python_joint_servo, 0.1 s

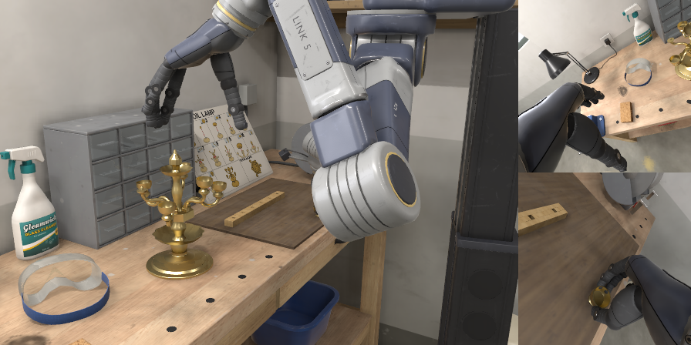R joints 84 60 -138 111 19 -96 149, 266 -358 38, 0 0 -100, -4 -100 0, 28, tips 15 22 124, 24 65 125, 6 64 125, -10 40 60, -21 40 54. L joints -93 -67 148 123 82 -115 16, 322 373 414, 0 0 -100, -100 0 0, 96, tips 15 12 123, 21 -106 124, 4 -106 125, -13 -107 122, -28 -104 102. Torso joints 756. Base. Camera 47 1016 536, 27 -92 -28, -96 -28 0
right.servo_j([1.458, 1.039, -2.411, 1.934, 0.336, -1.681, 2.595])
right.gripper.move(0.028)
right.move_thumb(0.015, 0.022, 0.124)
right.move_index(0.024, 0.065, 0.125)
right.move_middle(0.006, 0.064, 0.125)
right.move_ring(-0.010, 0.040, 0.060)
right.move_little(-0.021, 0.040, 0.054)
left.servo_j([-1.616, -1.168, 2.575, 2.146, 1.432, -2.011, 0.274])
left.gripper.move(0.096)
left.move_thumb(0.015, 0.012, 0.123)
left.move_index(0.021, -0.106, 0.124)
left.move_middle(0.004, -0.106, 0.125)
left.move_ring(-0.013, -0.107, 0.122)
left.move_little(-0.028, -0.104, 0.102)
torso.move(0.756)
base.move(0.000, 0.000, 0.000)

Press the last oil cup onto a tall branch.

right.gripper.move(0.013)
right.move_thumb(0.016, 0.036, 0.121)
right.move_index(0.023, 0.058, 0.122)
right.move_middle(0.006, 0.057, 0.123)
right.move_ring(-0.010, 0.041, 0.057)
right.move_little(-0.021, 0.040, 0.053)
